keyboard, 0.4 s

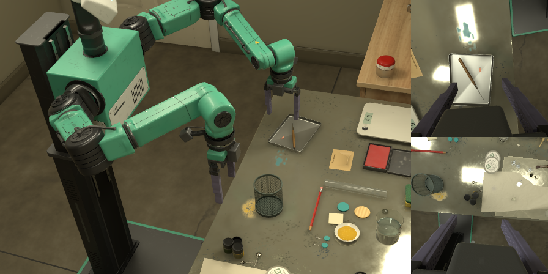R -62 1070 1064, 0 100 0, -36 0 -93, 80. L 116 1250 1543, 0 100 0, -90 0 43, 80. Camera 2118, -7 65 76, 99 10 0

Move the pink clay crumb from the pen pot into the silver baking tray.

L> r11
